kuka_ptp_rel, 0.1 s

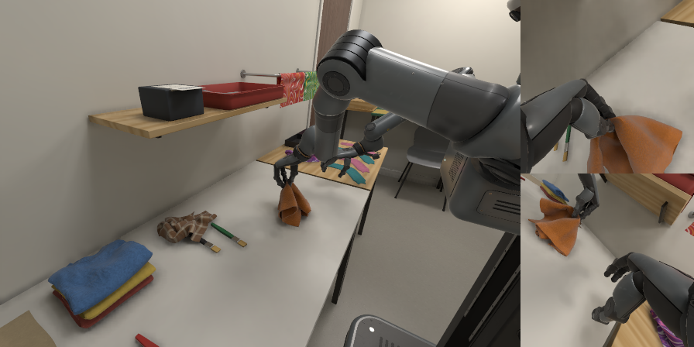R joints 29 106 -61 127 154 5 -67, 473 -320 864, 30 15 -94, 83 44 33, 67, tips 17 5 123, 27 88 124, 6 89 124, -16 88 121. L joints 112 27 -124 103 62 -48 118, 583 -46 897, -3 1 -100, -100 -6 3, 3, tips 12 -31 124, 24 -48 124, 6 -53 126, -13 -46 120. Torso joints 647. Base. Camera 262 688 1317, 46 -77 -43, -85 -52 2

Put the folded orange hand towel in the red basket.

R: PTP_REL {A1 -0.03, A2 -0.09, A3 -0.02, A4 -0.05, A5 -0.04, A6 0.02, A7 -0.03}
R: GRIP(66.8)
L: PTP_REL {A1 -1.90, A2 -1.57, A3 -0.18, A4 -3.93, A5 1.36, A6 1.25, A7 -2.48}
L: GRIP(0.0)
